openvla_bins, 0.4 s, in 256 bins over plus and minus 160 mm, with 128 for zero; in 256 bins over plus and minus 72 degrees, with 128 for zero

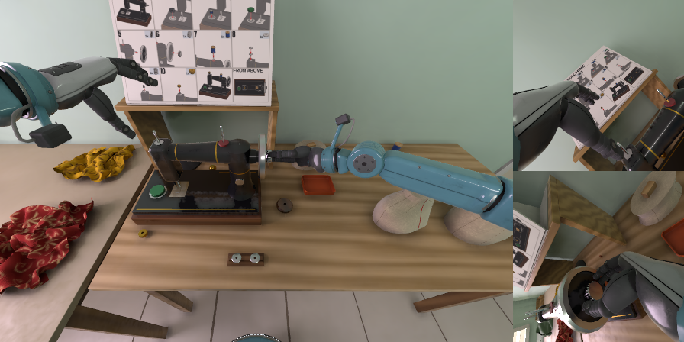R 43 -42 503, -100 0 1, 1 -2 100, 46, tips 15 16 124, 23 78 125, 7 77 125. L -234 -128 367, 18 18 97, -26 96 -13, 96, tips 15 10 123, 24 -105 125, 6 -106 126. Base. Head 0 46. Camera 538, 0 -70 -72

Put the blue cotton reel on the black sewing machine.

172 113 97 129 129 128 124 128 128 128 128 128 128 128 128 128 164 176 144 109 121 129 163 128 116 128 128 141 128 128 142 128 128 128 128 128 128
